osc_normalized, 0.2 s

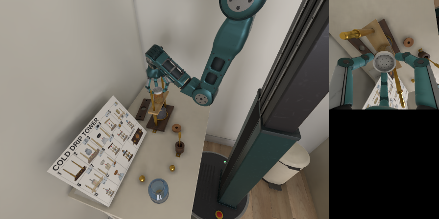R 412 -110 959, 1 -1 -100, -54 84 -1, 58, tips 0 -37 153, 33 19 153, -32 18 152. Base. Camera 94 513 1474, 30 -65 -70, -93 -36 -7

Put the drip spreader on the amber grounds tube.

[0.015, -0.007, 0.119, -0.024, -0.057, 0.001, 0.01, 0.000, -0.041, 0.000, 0.037, 0.022, 0.000, -0.037, 0.022, 0.000, 0.000, 0.000, 0.000]
